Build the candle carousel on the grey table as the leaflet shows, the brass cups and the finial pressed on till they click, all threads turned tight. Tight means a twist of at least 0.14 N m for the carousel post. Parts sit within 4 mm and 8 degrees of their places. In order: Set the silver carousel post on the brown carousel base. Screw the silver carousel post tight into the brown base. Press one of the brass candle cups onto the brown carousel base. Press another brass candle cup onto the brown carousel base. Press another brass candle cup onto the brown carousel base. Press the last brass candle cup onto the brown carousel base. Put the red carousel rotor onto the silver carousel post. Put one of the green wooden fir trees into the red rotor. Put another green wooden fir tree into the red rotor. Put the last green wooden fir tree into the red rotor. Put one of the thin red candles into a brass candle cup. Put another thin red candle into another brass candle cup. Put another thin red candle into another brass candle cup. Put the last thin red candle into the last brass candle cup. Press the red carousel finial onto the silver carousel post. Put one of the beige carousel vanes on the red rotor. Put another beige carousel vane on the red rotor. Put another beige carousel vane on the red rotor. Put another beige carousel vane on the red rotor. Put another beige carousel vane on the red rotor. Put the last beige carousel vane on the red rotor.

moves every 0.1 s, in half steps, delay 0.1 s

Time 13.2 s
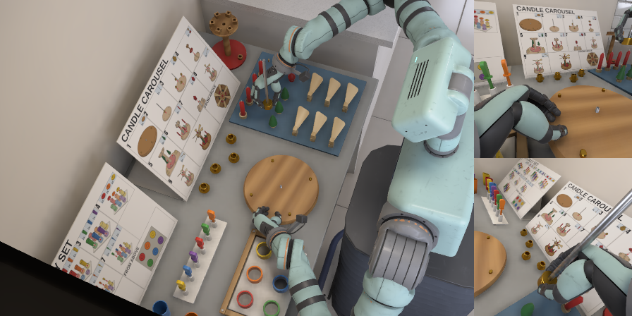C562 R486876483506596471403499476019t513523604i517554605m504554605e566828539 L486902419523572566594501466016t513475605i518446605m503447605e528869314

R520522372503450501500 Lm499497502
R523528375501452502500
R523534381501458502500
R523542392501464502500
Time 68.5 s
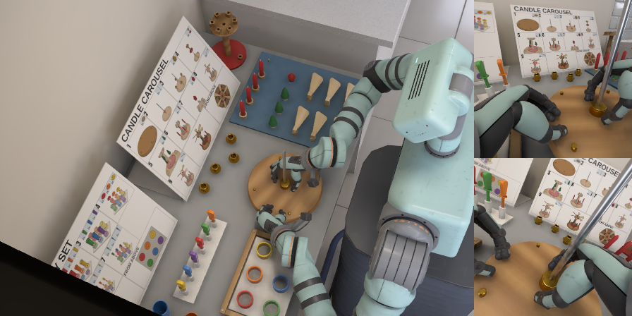C562 R495902441481593470416500554043t513512604i518566605m504570605e562870505 L489902421523572566594501466016t513475605i518446605m503446605e530871316

hold
R502496499500502500500
R501496497500504500500 Lm499496502
Rm500499500
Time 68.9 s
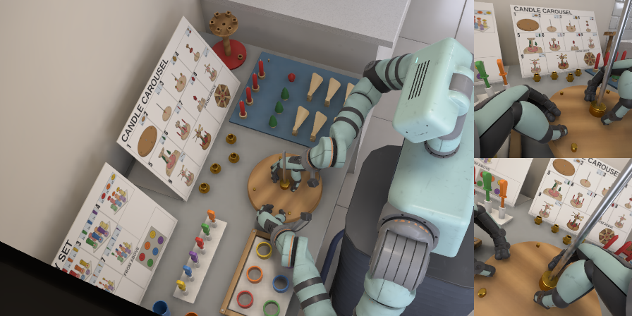C562 R495902441481594470416500555042t513512604i518566605m504567605e562870505 L489902421523572566594501466016t513475605i518446605m503446605e530871316

hold
hold
L502492499
R501496502 L503478497
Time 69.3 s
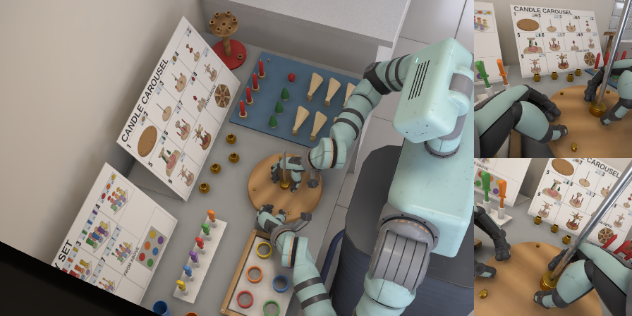C562 R495902441481594470417500556041t513512604i518566605m504566605e562871504 L489902421523572566594501466016t513475605i518446605m503446605e530871316

R504484505 L502468499m500499500
R505470513502496499500 L500464500500502500500m501503499
R500466536506488498500 L490460497498506501500
R489468557509478497500t500503500i500497500m500498500e487448566 L475450494498512501500m501502499
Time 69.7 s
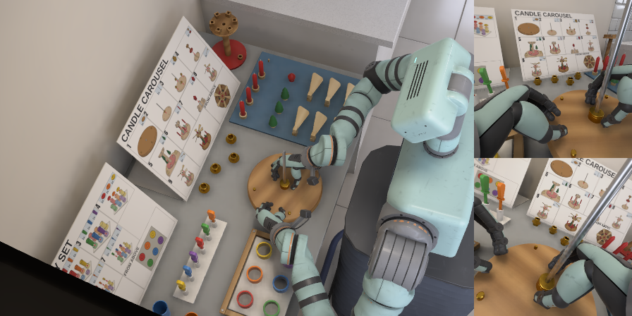C562 R496898443482594471415500553041t513512604i518566605m504566605e562868508 L489895420524572565594500465017t513475605i518446605m503445606e526868314

R469480575514466493500t500507500i500495500e478420582 L457426488496526501500
R450494586518456491500t500502500i500498500e476406581 L444406475492540503500m500501499
R428504583523448492500t500507499i500495499m500497500 L439398454491550503500e390334459
R412510576526442495500t500499500i500501500m500499500 L438402433491552503500e430346464
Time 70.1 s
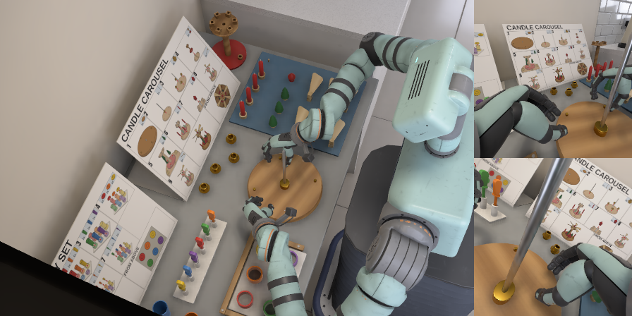C562 R487896460494598479404500528034t513516604i518563605m504564605e556850524 L479879416536576554583500445016t513475605i518446605m504446605e503842307

R406512565525444499500t500498500 L440422428495544504500
R408510556522452501500 L447446434497534503500
R420504550516466503500 L461466450499524503500
R434502543511478502500 L471482468501514502500
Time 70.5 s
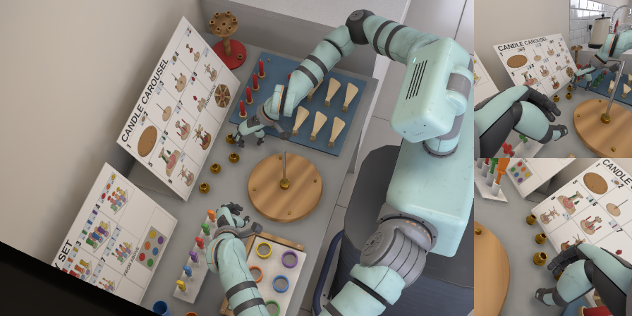C562 R467899474501600496401500490035t513516604i518563605m504563605e546838524 L467865401548579538564499423016t513475605i518446605m503447605e499827303

R453502534507488502500 L486492484
R470498523 L498496494
R487498511
hold
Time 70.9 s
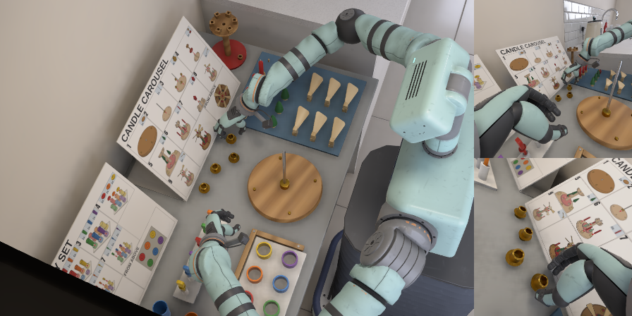C562 R458899481500600500402500482035t513515604i518564605m504563605e542836522 L464864398549579537561499420016t513475605i518446605m503447605e499827303

L503498501
hold
hold
hold
hold
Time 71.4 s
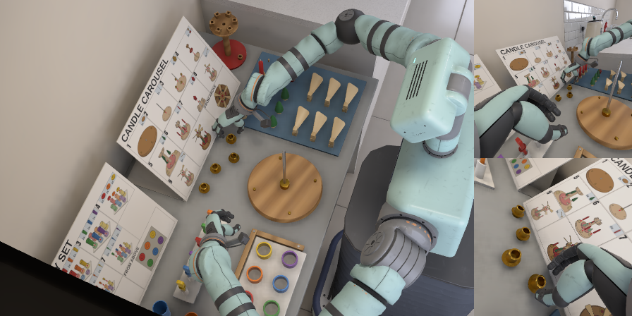C562 R457899481500600500402500482035t513515604i518564605m504563605e542836522 L464864398549579537561499420016t513475605i518446605m503447605e499827303

hold
R503496501 L503498503
hold
L503496501
hold
R502504499
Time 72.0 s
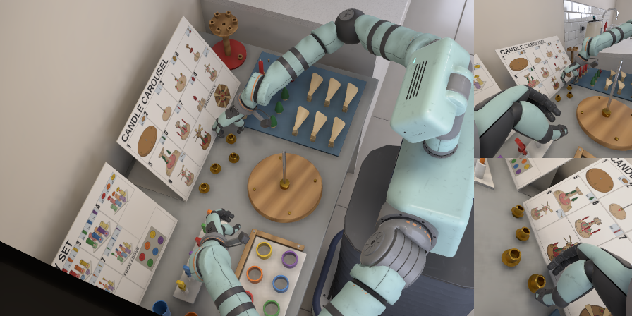C562 R457899481500600500402500482035t513515604i518564605m504563605e542836522 L464864398549579537561499420016t513475605i518446605m503447605e499827303

R501518497
R501524497
R501522497
R502514499t500505500i500495500m500495500
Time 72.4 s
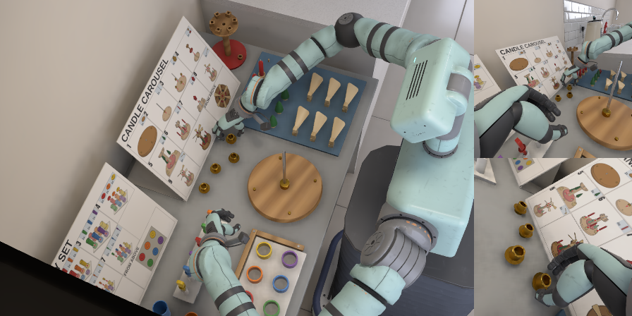C562 R457904480500600500402500482035t513515604i518564605m504563605e542839520 L464864398549579537561499420016t513475605i518446605m503447605e499827303

hold
Ri500495500m500495500
Rt500504500i500494500m500495500
Rt500504500i500495500m500495500
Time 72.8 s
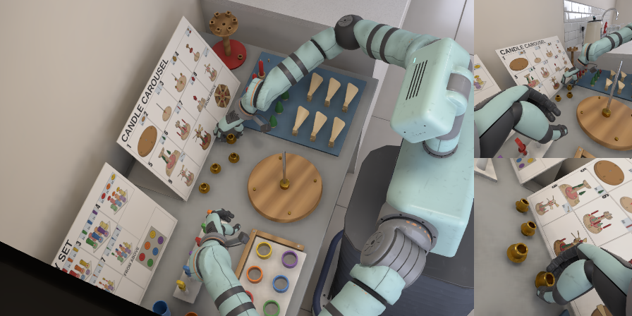C562 R457905480500600500402500482024t513520604i518557605m504557605e542840520 L464864398549579537561499420016t513475605i518446605m503447605e499827303

Rt500504500i500494500m500495500
R502498499t500504500i500494500m500495500
Rt500504500i500494500m500495500
Rt500499500i500500499m500495500
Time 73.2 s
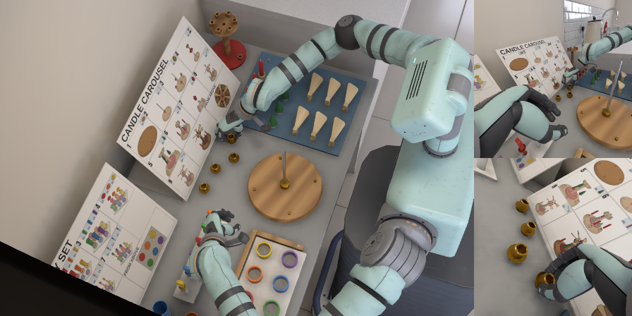C562 R457905480500600500402500482016t513523605i518552606m504551605e542840520 L464864398549579537561499420016t513475605i518446605m503447605e499827303

Rt500504499i500496499m500500499
Rt501510497i500493497m500499498
Rt501512497m500499499
R504486501500498500500
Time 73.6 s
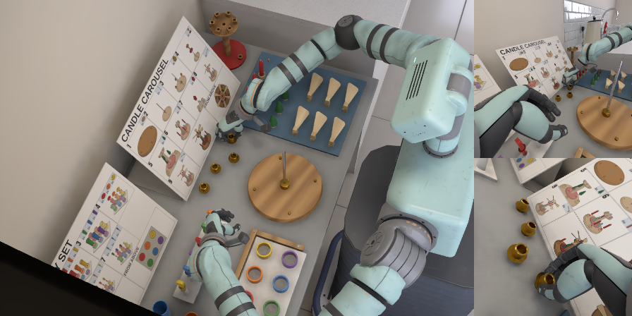C562 R457905480500600500402500482014t513524604i518551605m504551605e542840520 L464864398549579537561499420016t513475605i518446605m503447605e499827303

R506468500500496500500m500498499
R521448494500486500500i499493498m500497499
R545430482498472501500
R570426471498456501500t501511497i499492498
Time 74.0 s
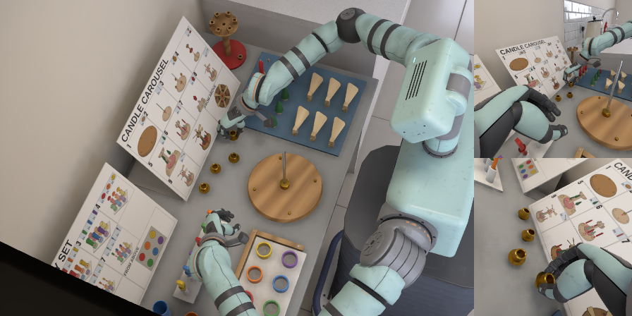C562 R462895478499600500404499471014t513525604i518551605m504551605e544834525 L464864398549579537561499420016t513475605i518446605m503447605e499827303

R593438458498440501500t501512496i499491497m500496498
R603460448498434501500t501513496i499490497
R604488446498436501500e524476521
R591512451497446499500e519494512
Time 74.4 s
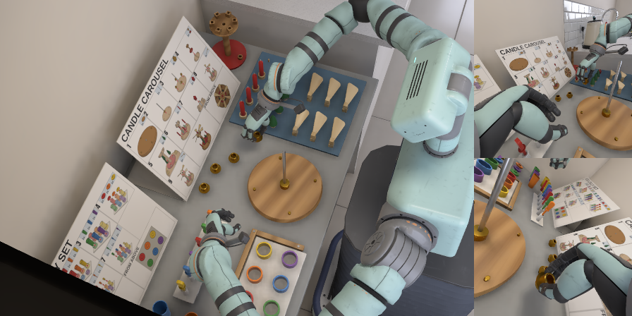C562 R480887469498600499423498436014t513525604i518551606m503551605e551827532 L464864398549579537561499420016t513475605i518446605m503447605e499827303

R571530462497460499500
R547538477499476498500
R524536489499488498500
R509526497499494498500
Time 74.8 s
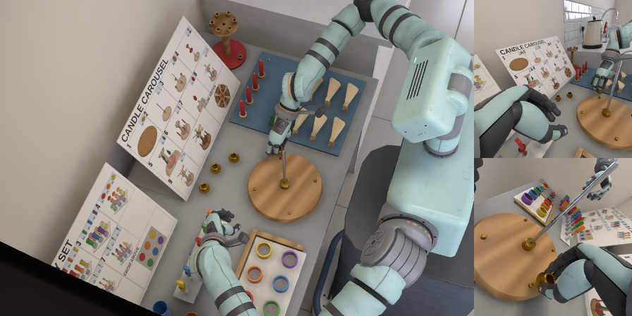C562 R493895462498600498442498419014t513525604i517551606m503551605e554830533 L464864398549579537561499420016t513475605i518446605m503447605e499827303

R504510499
hold
hold
R502498499497500499500
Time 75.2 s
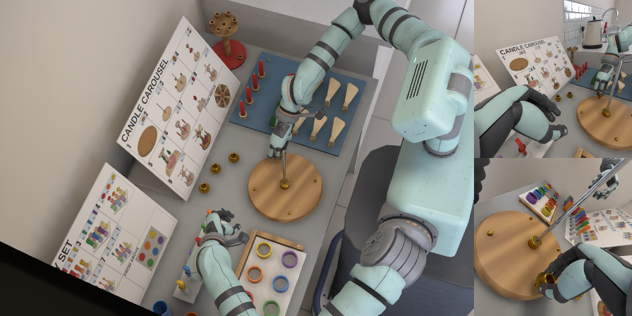C562 R493896462499600498443498418014t513525604i517551606m503551605e554831533 L464864398549579537561499420016t513475605i518446605m503447605e499827303

R499500498497500497500
R499502498497500497500
hold
R502500499
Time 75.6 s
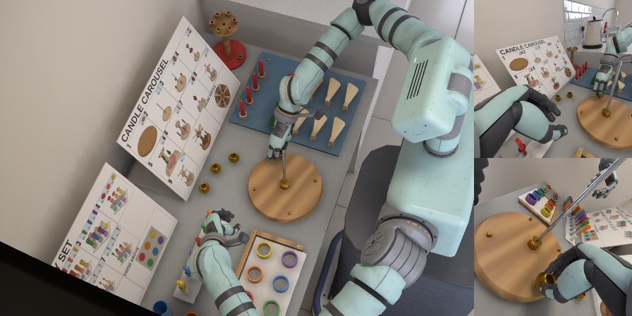C562 R493897462501600496443497418014t513525604i517551606m503551605e554831532 L464864398549579537561499420016t513475605i518446605m503447605e499827303

R502502499
R502504499
R503506501
R503508501
